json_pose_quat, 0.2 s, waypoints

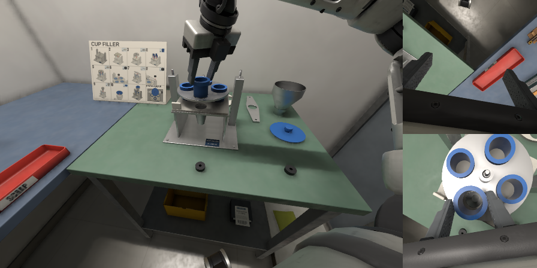R 474 -172 225, 42 8 -90, 17 -99 -1, 50. L 287 184 357, 0 0 -100, 0 100 0, 110. Base. Head -22 40. Camera 119 -31 340, 71 -28 -64, -37 -93 0
{"right": {"position": [0.474, -0.172, 0.225], "rotation": [0.022, -0.972, -0.084, -0.219], "gripper": 0.050}, "left": {"position": [0.287, 0.184, 0.357], "rotation": [0.000, 0.000, -1.000, 0.000], "gripper": 0.110}, "base": [0.000, 0.000, 0.000], "head": [-0.378, 0.697]}

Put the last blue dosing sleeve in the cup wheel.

{"right": {"position": [0.473, -0.172, 0.219], "gripper": 0.040}}
